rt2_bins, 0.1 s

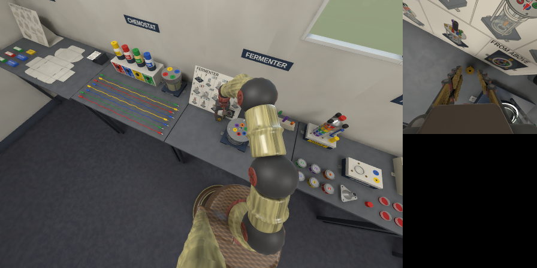R 622 318 829, -1 -1 -100, 47 -88 0, 42. Base. Camera 36 221 1721, 40 17 -90, 40 -92 0

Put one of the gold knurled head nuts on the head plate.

0 128 128 123 128 128 128 173 128 128 128
